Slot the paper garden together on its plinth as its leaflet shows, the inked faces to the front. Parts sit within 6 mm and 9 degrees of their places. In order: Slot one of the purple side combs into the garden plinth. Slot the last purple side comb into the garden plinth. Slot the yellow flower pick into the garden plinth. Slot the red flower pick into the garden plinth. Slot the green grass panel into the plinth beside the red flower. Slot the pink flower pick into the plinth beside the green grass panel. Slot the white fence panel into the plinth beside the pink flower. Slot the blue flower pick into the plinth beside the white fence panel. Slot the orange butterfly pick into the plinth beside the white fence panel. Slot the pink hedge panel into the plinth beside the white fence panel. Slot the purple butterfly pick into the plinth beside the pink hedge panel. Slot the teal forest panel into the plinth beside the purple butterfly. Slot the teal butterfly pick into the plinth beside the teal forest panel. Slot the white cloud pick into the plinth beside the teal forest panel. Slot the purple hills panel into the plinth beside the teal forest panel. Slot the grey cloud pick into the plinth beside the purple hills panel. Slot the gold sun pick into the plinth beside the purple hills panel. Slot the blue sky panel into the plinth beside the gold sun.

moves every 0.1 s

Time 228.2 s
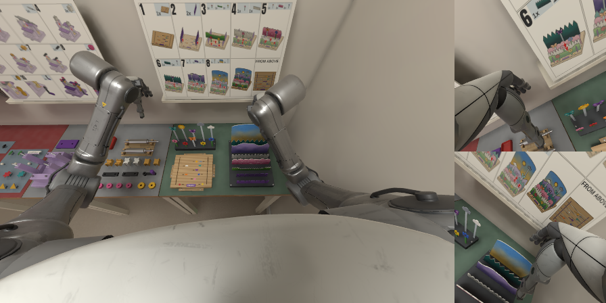C560 R532618360500600500490500600104t509490633i525612635m507613635r489613631e570634292 L418611375500600500509500400104t509510633i525388635m507387635r489387631e388612287

R501499499 L501499499
hold
B498502499
B496504498
B495506497
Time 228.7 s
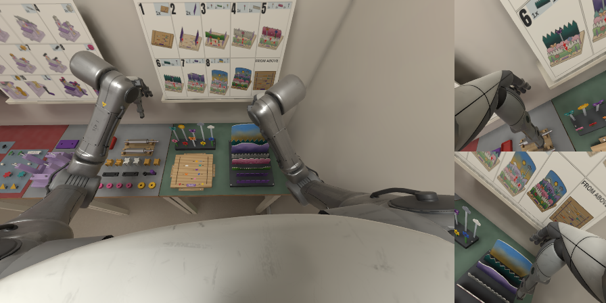C560 R532618360500600500490500600104t509490633i525612635m507613635r489613631e569634292 L418611375500600500509500400104t509510633i525388635m507387635r489387631e387612286

B495507497
B494507497
B495506498
B496505498
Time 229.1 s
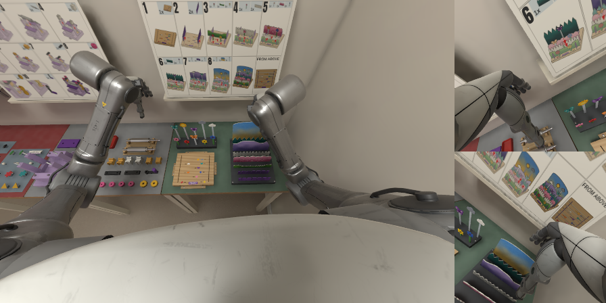C560 R532618360500600500490500600104t509490633i525612635m507613635r489613631e570634292 L418611375500600500509500400104t509510633i525388635m507387635r489387631e388612287

B497504499
hold
hold
B499501499
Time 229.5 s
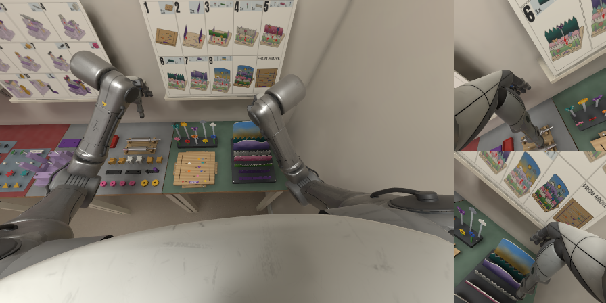C560 R532618360500600500490500600104t509490633i525612635m507613635r489613631e570634292 L418611375500600500509500400104t509510633i525388635m507387635r489387631e388612287

B498502499
B498503499
B498503499
B497503498
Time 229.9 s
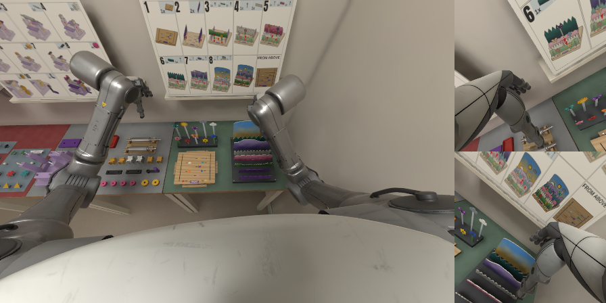C560 R532618360500600500490500600104t509490633i525612635m507613635r489613631e570634292 L418611375500600500509500400104t509510633i525388635m507387635r489387631e388612287

B497504498
B497504498
B497503498
B497503499
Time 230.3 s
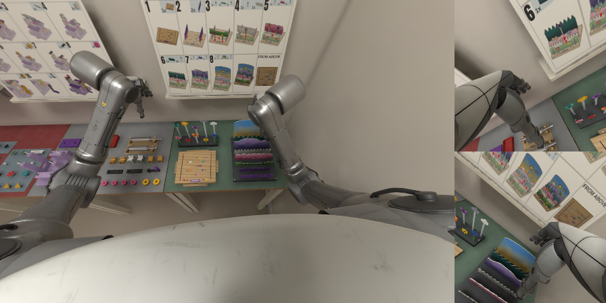C560 R532618360500600500490500600104t509490633i525612635m507613635r489613631e570634292 L418611375500600500509500400104t509510633i525388635m507387635r489387631e388612287

B497503499
B498503499
hold
hold
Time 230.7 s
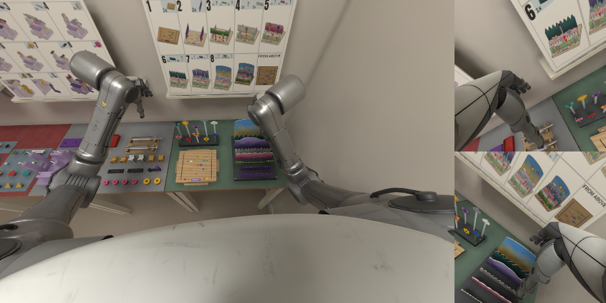C560 R532618360500600500490500600104t509490633i525612635m507613635r489613631e570634293 L418611375500600500509500400104t509510633i525388635m507387635r489387631e388612287

hold
hold
hold
hold
hold
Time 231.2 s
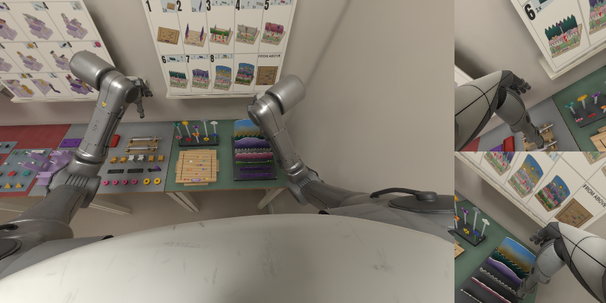C560 R532618360500600500490500600104t509490633i525612635m507613635r489613631e570634292 L418611375500600500509500400104t509510633i525388635m507387635r489387631e388612287

hold
hold
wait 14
B496500500
B483500500
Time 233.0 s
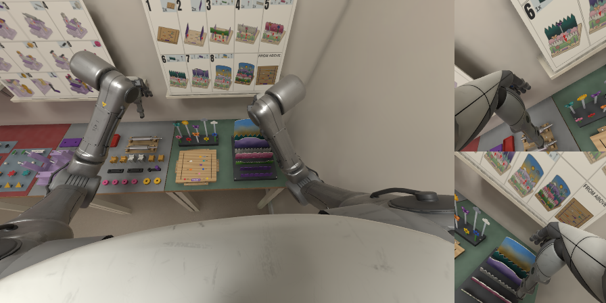C560 R532618360500600499490501600104t509490633i525612635m507613635r489613631e570634292 L418611375500600500509500400104t509510633i525388635m507387635r489387631e388612286

B467500500
B456500499
B452500499
B457500500
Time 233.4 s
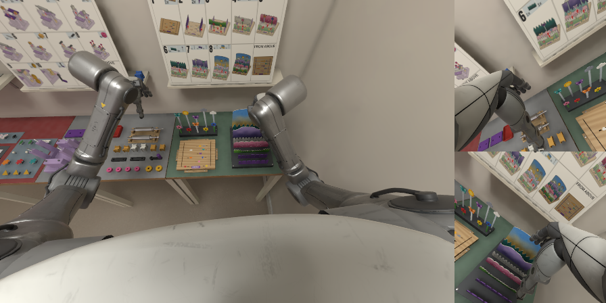C560 R532617360500600500490500600104t509490633i525612635m507613635r489613631e569634296 L418610375500600500509500400104t509510633i525388635m507387635r489387631e387613290

B469500500
B487501499
B495507497
B495517493
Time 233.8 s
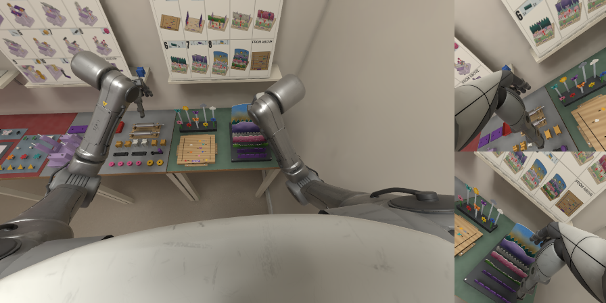C560 R531618361500600499490501600104t509490633i525612635m507613635r489613631e569633292 L418611375500600499509499400104t509510633i525388635m507387635r489387631e387612286

B490530488
B485541483
B481550479
B479556477
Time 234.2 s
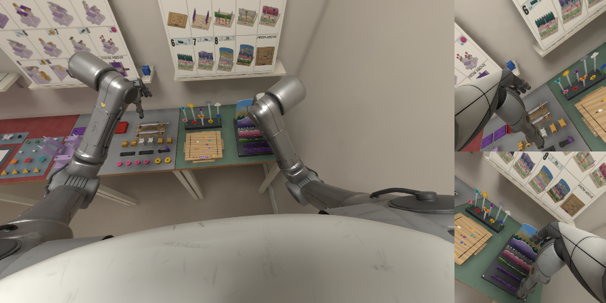C560 R531617360500600500490500600104t509490633i525612635m507613635r489613631e571634295 L418610375500600500510500400104t509510633i525388635m507387635r489387631e389613287

B479558476
B479558476
B480556477
B482550480
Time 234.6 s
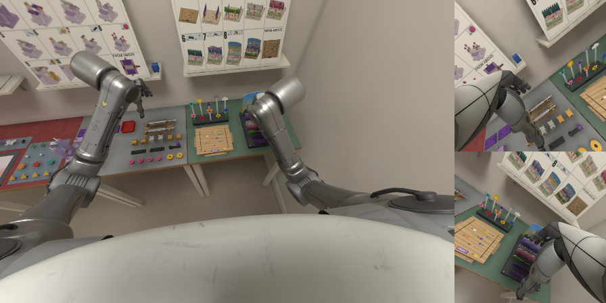C560 R532618360500600500490500600104t509490633i525612635m507613635r489613631e572634294 L418611375500600500509500400104t509510633i525388635m507387635r489387631e390612287

B485541483
B489529488
B493518493
hold
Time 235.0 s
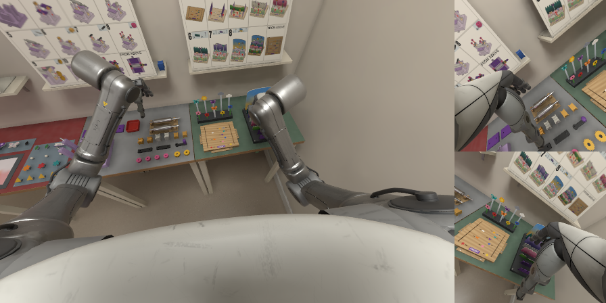C560 R533618361500600500490500600104t509490633i525612635m507613635r489613631e572634293 L419611376500600500509500400104t509510633i525388635m507387635r489387631e390612288

hold
hold
hold
hold
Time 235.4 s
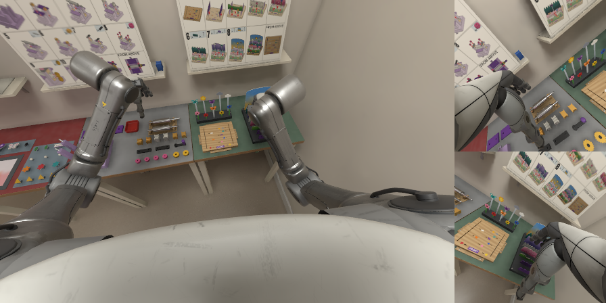C560 R532618360500600500490500600104t509490633i525612635m507613635r489613631e569634292 L418611375500600500509500400104t509510633i525388635m507387635r489387631e387612287

hold
hold
hold
hold
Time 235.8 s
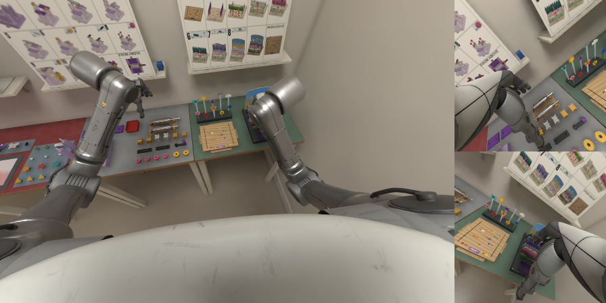C560 R532618360500600500490500600104t509490633i525612635m507613635r489613631e570634292 L418611375500600500509500400104t509510633i525388635m507387635r489387631e388612287

R501502499e500503501 L501502499e501503501
R500508498e500509501 L500508498e501509501
R500516498e500516501 L500516498e500516501
R501522499e501521499 L501522499e500521500
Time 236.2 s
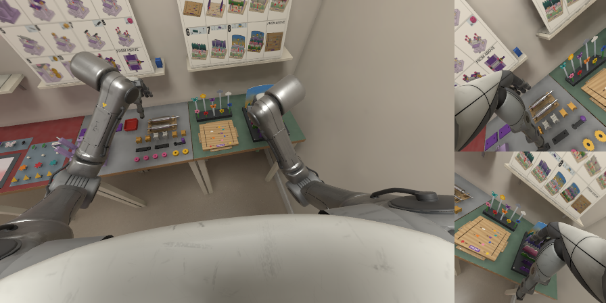C560 R532618360500600500490500600104t509490633i525612635m507613635r489613631e570633292 L418611375500600500509500400104t509510633i525388635m507387635r489387631e388611287

R501527500e501523496 L501526500e501523499
R501524499e501522497 L501523499e501522499
R501520499e500520500 L501519498e501520501
R501518499e500519502 L501518499e501519502
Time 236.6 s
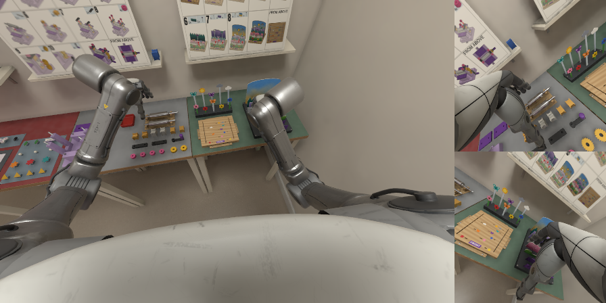C560 R532620360500600500490500600104t509490633i525612635m507613635r489613631e570633291 L418613375500600500509500400104t509510633i525388635m507387635r489387631e388612286

R501519499e500520501 L501519499e501520501
R501518499e500520502 L501518499e500519502
R500519499e500520501 L501519499e500520501
R500519499e500520501 L500519499e501520501
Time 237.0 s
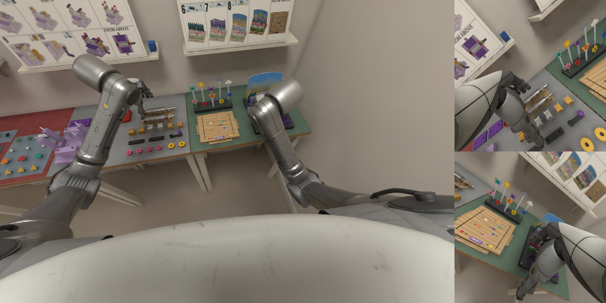C560 R532619360500600500490500600104t509490633i525612635m507613635r489613631e570633291 L418613375500600500509500400104t509510633i525388635m507387635r489387631e388612286

R501516499e499519503 L500516499e501518503
R501510499e498515506 L501509499e500514505
hold
hold
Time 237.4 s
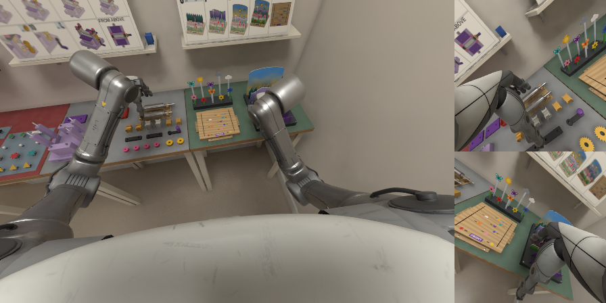C560 R532617360500600500490500600104t509490633i525612635m507613635r489613631e570634292 L418610375500600500509500400104t509510633i525388635m507387635r489387631e388612287

hold
hold
hold
hold
Li498500500m499513500r500505501
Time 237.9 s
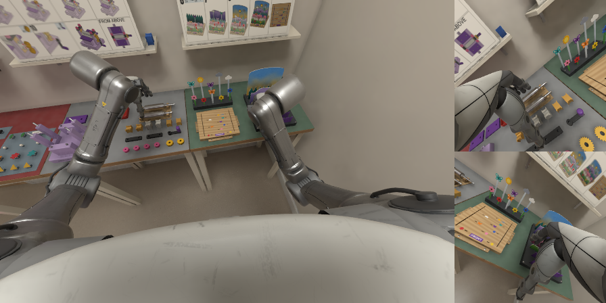C560 R532618360500600500490500600104t509490633i525612635m507613635r489613631e570634292 L418611375500600500509500400104t509510633i525388635m506388635r489387631e388612287

Li495500500m498542489r499529498
Li493500500m499559463r499563474
Li494500500m501546449r501560447
Lm501521460r504532448
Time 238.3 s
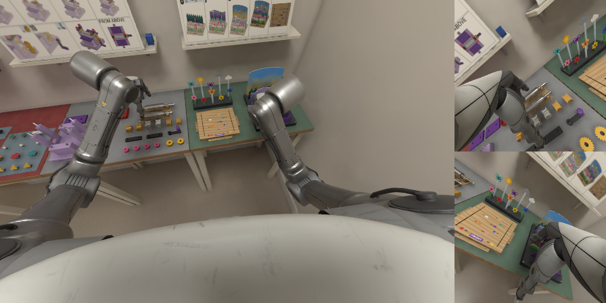C560 R532618360500600500490500600104t509490633i525612635m507613635r489613631e570634292 L418611375500600500510500400074t509510633i517388635m506451591r490455591e388612287

Lr502507471
Lm501501495
Lr500500495
hold
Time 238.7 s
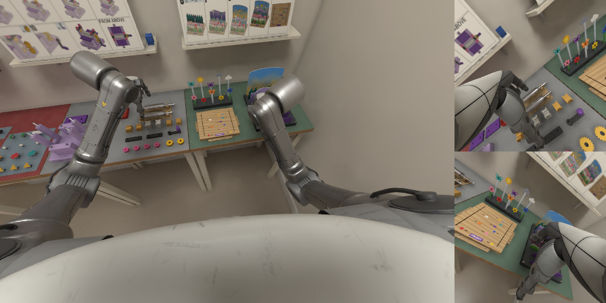C560 R532618360500600500490500600104t509490633i525612635m507613635r489613631e570634292 L418611375500600500509500400073t509510633i517388634m507453581r490457573e388612287

Ri498500500m499486499r500495501
Ri495500500m498458489r499471498
Ri493500500m499441463r499437474
Ri494500499m501454449r500440447
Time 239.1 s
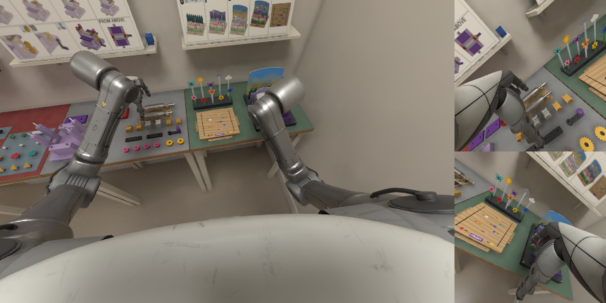C560 R532618360500600500490500600078t509490633i519612635m505557610r484560617e570634292 L418611375500600500509500400073t509510633i517388634m507453581r489456571e388612287

Rm501479460r506467450
Rr502493469
Rr500499491
Rr500501495
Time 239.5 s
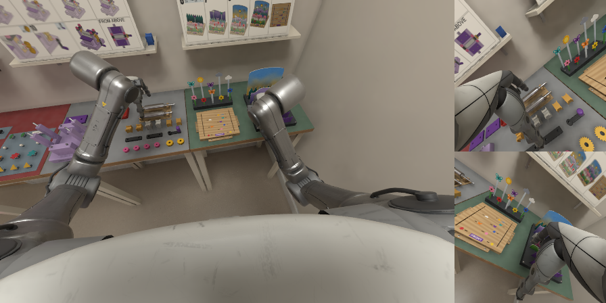C560 R532618360500600500490500600071t509490633i517608636m506547581r490543574e570634292 L418611375500600500509500400073t509510633i517388634m507453581r489456571e388612287

R504501501t501505501i499500500 L502500499500501499500t501495501i500507501
R511505505502499500500t501508501i499497500 L505502500499502496500t501492501i499511501
R521511511504498501500t502510501i500494500r500500499 L509505501498504492500t502490501i500512501
R532517517506497501500t501510500i500491500 L514508502498506489500t502490500i500510500
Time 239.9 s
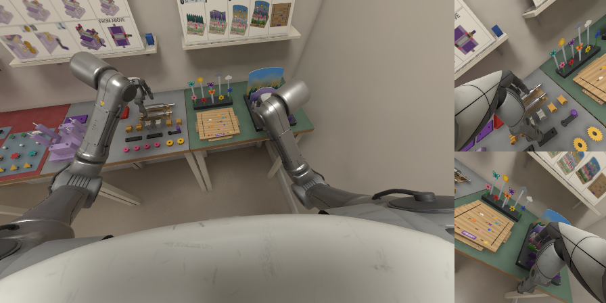C560 R538621364500600503488497599058t510500634i516602636m506547581r490544572e574634290 L421613375508600497505497400057t510500634i516401635m507453581r489456571e389613287

R538521521507497501500t501510500i500491500 L517510503498508487500t502491500i500510500
R541522522508497502500t501509500i500491500 L518511503497509485500t502491500i500511500
R540521522509497502500t501509500i500491500 L519511503497509484500t502491500i500511500
R539520521509497501500t501509500i500491500 L519510503497508484500t502490500i500511500
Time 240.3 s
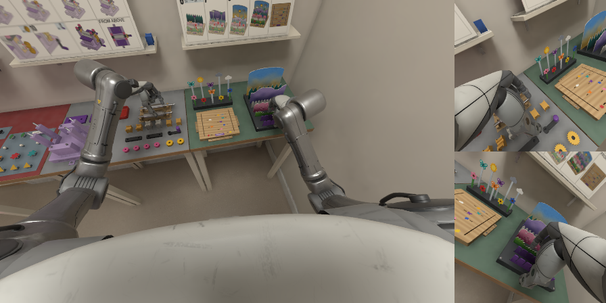C560 R554630374497599514484486598041t512511634i516590636m506547581r490544571e587635279 L430618377529595490490493401038t512488634i516415635m507453581r489456571e392616286

R535517519507498501500t501509500i500491500 L519509503497508484500t502491500i500510500
R526512514506499501500t501509500i500490500 L518508503497508485500t502491500i500510500
R517507509504499501500t501508500i500490500 L516507503497507487500t501492500i500511500
R508503504t501507500i500489500 L511505502498505491500t501492500i500511500
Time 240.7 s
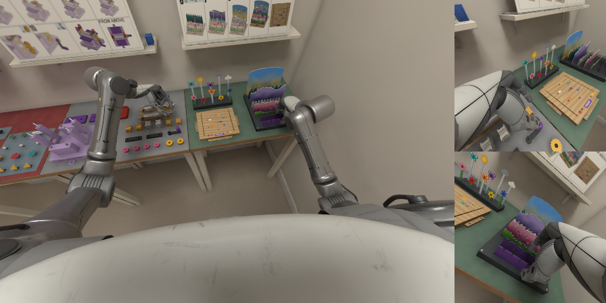C560 R564635380496598520481480596024t514522634i516578636m506546581r490544571e594635274 L438621378546587481478491403021t514478634i516428636m507453581r489456571e396618287

Rt501508500i500489499 L507503501499503494500t501492500i500505500
Rt502509500 Lt501490500i500505500
Rt501510500i500493500 L501499499t501490500
Rt501504500i500495500 Lt500493498i501511497m500500499r500500499
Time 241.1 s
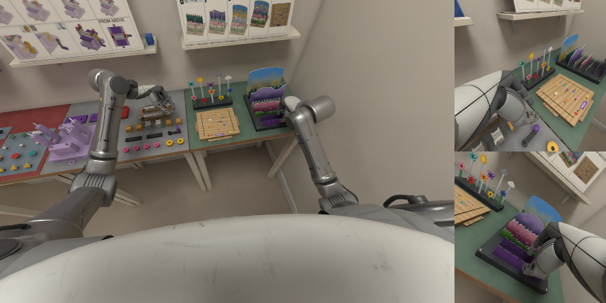C560 R564636380496598520482479596008t516533635i517568636m506546581r490544571e594635274 L439621378549585480476491403006t516466634i517434636m507453581r489456571e397619288

Rt500504500 Lt500501500i500502500r500501500
R500499499t501506498i501493498m500501499 Lt500499500r500500501
Rt500501500i500499500 Lt500492498i501505498r500500499
Rt500502500i500499500 Lt500501500i500498500r500499500
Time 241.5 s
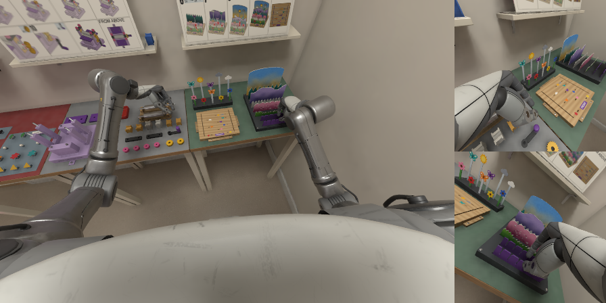C560 R564636380496598520482479596003t516536634i517563635m506547580r490544571e594635274 L439621378549585480476491403000t517462633i518440634m507453580r489457571e397619288

Rt500508498i501492498m500500498r500500498 Lt500500501
R500498498t500501500i500502500m500500501r499500500 L500498498t500492498i501507498m500500499r500500499
Rt500498501 Lt502479493i503520492m500500496r500500497
Rr500500501 L499499498t499502501i499497501m500500501r500500501
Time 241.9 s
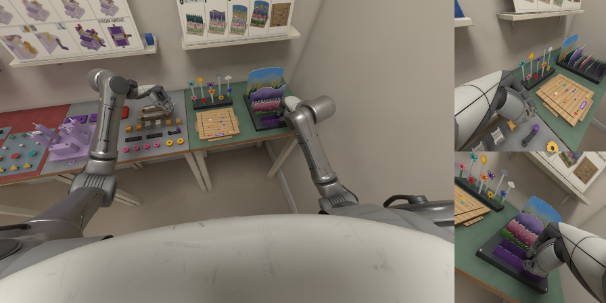C560 R564635380496598520482479596002t516537634i517564635m506547581r489544571e594635274 L439621378549585480476491403000t518456632i518445633m507453577r489456569e397619287

Lr500500502
hold
hold
R500505501
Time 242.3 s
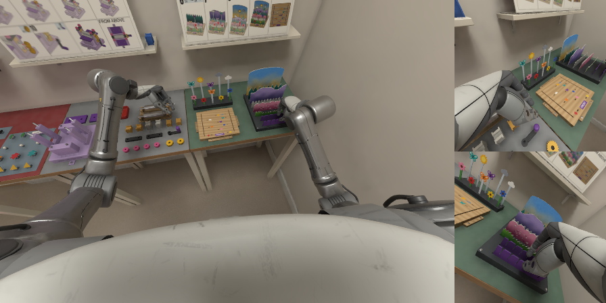C560 R564635380496598520482479596004t516536635i517565635m506548581r489544571e594635274 L439621378549585480476491403003t516464635i517436635m507453581r489456572e397619287

R501511503501500500500
R501515502
R500515500
R500510499
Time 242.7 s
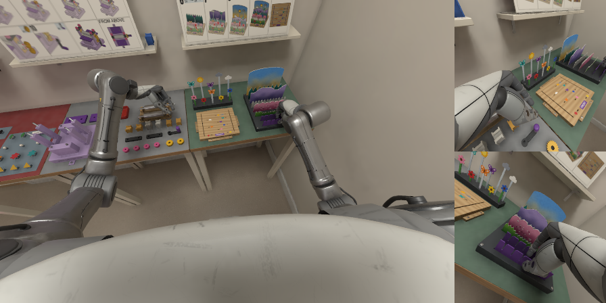C560 R564642381496598521482479596004t516536635i517565635m506548581r489544571e593636271 L439621378549585480476491403003t516464635i517436635m507453581r489456572e397619287

hold
hold
Rt500503499
Rt501506500i500497501
Ri500496500
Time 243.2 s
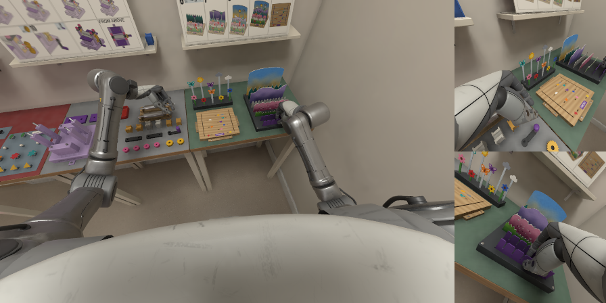C560 R564642381496598521482479596000t517540635i517564636m506547581r489544571e593636271 L439621378549585480476491403003t516464635i517436635m507453581r489456572e397619287

Rt500504500i500495500
Rt501505500i501494500
Rt500501500i501495500
Rt500503499i500496499
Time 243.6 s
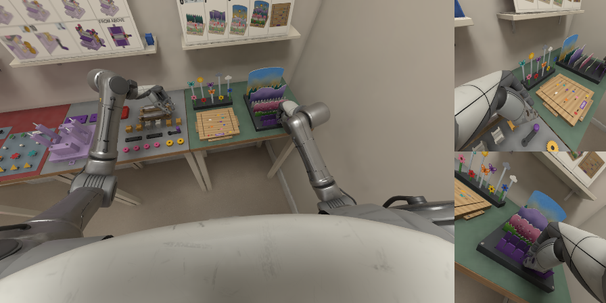C560 R564642381496598521482479596000t517542635i518558636m506547581r489544571e593636271 L439621378549585480476491403003t516464635i517436635m507453581r489456572e397619287

Rt502518492i503483492m500500498r500500498
Rt504534483i506469482m500500496r500500497
Rt506543474i509461473r500500497
Rt506541475m500500497r500500497
